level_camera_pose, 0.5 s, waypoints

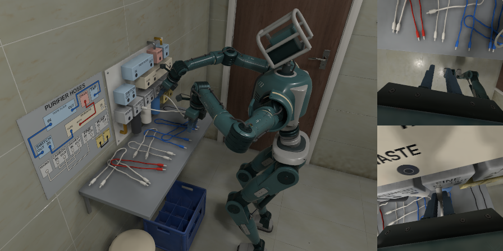R -145 721 1394, -52 82 24, 39 -2 92, 13. L 21 716 1052, -17 98 10, 50 0 86, 28. Base. Camera 1763, 1 56 83, 100 -1 0
R464680598448582524539498592013 L505679513483598510550500586028 B500500500

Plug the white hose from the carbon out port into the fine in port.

R464680599448582524539498592026
